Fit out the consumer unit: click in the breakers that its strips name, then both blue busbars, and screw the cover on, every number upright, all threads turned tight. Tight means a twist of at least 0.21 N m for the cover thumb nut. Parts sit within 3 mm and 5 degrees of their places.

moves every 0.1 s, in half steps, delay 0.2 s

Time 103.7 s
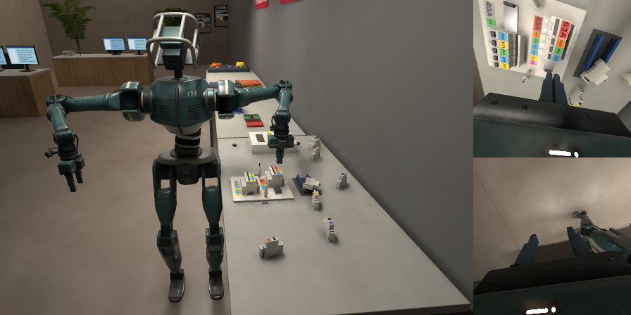C525 R334656513500600501492499600058e297588577 L547653560500600501599500512006e557584632

L584524500525446509540
L599528500526436511500e524512446
L603530500527432514500
L601528497524432517500
L595528495522438518500
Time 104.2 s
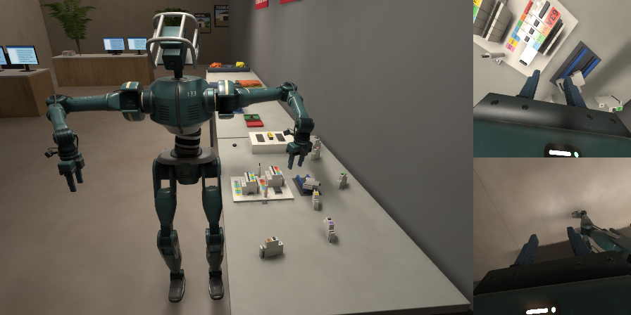C525 R334656513500600501492499600058e297588577 L570659560485597520580500560056e563585619

L588528495516444519500
L578528496515448518500
L556530497510462514500
L531532496503480507500
L514526500
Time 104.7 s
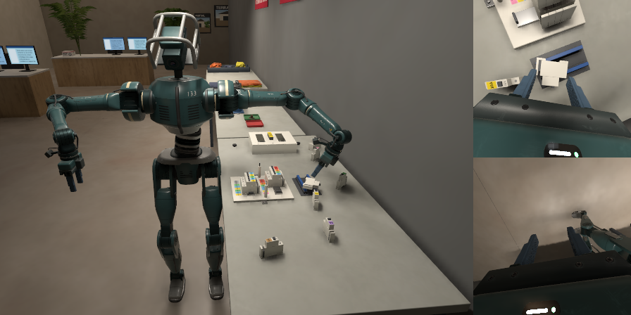C525 R334656513500600501492499600058e297588577 L591667559458588521542499591060e566589597

L504512500501498498500
hold
L500500500
hold
L498514499
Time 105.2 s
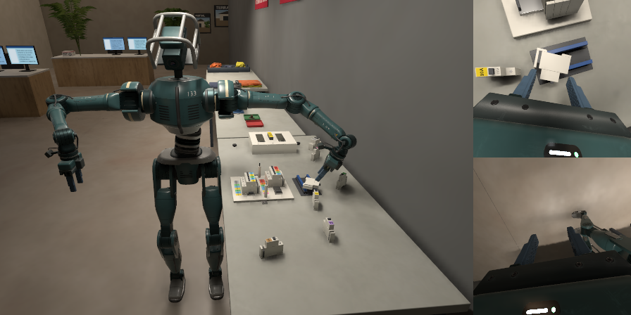C525 R334656513500600501492499600058e297588577 L593670559457588520539498592060e566590593

L497534498499498497500
L497546498
L497546501501500498472
L498536499
L500520500
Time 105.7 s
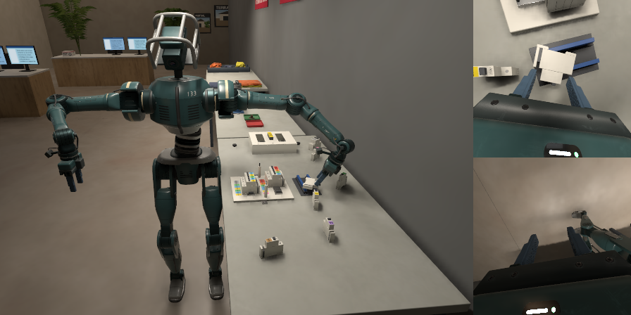C525 R334656513500600501492499600058e297588577 L592678559458589520538498592058e566592590

hold
hold
L502498501500500500490
L502478501500500500490
L499450497499500497500
L500418486496496488500
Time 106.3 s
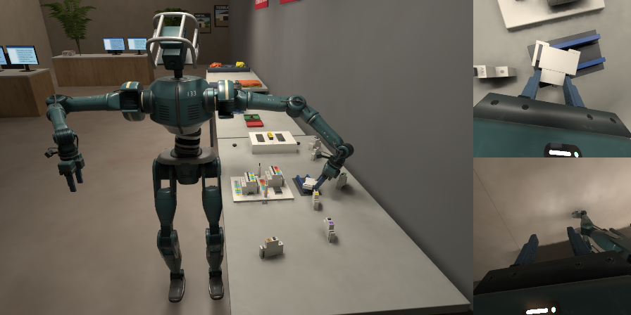C525 R334656513500600501492499600058e297588577 L592680559458589520538497592043e566593589

L499402467490492475500
L500412439484486453500
L503432412478478432500e495490561
L504456394476474417500e498498527
L505476390479474409500e504502482
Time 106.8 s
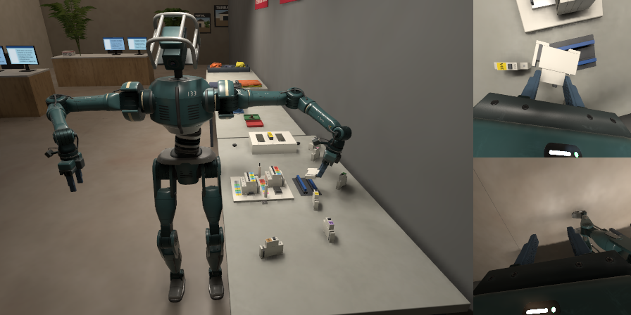C525 R334656514500600501492499600058e297588577 L593660549483598510530496595043e565587607

L504488387483474405500
L503496389488474406500
L500516397493474409500
L497538402496474411500e473550323
L495564429500482432500
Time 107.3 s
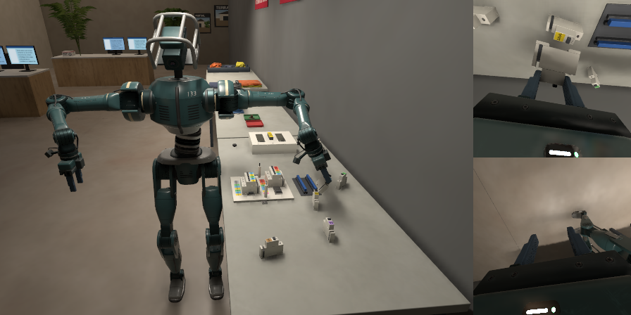C525 R334656513500600501492499600058e297588577 L594655520561579500504497600043e566591587

L496576457502490459500
L498574487503494480500
L501558498
L502536501
L499520502
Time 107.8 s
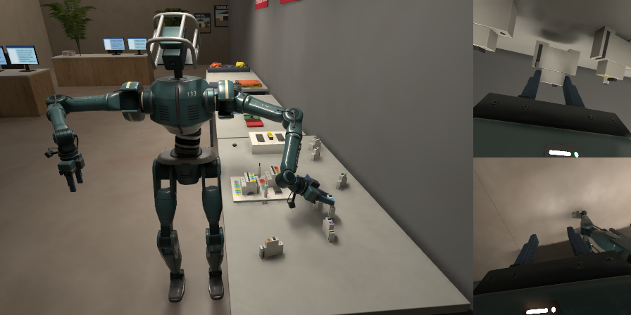C525 R334656513500600501492499600058e297588577 L593670507588546508491498600043e558602562

L499510502
L500510500
hold
hold
hold
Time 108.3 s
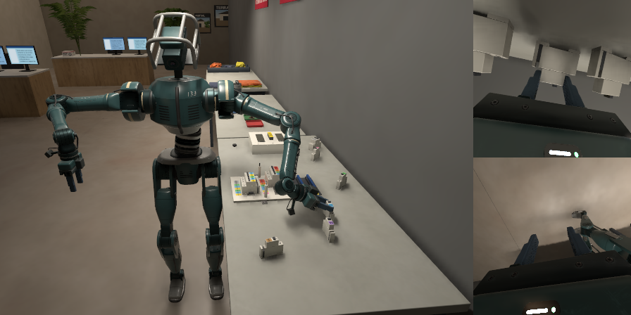C525 R334656513500600501492499600058e297588577 L593676507589545509491499600043e556605560

L499504502502500501517
hold
hold
hold
L497492501
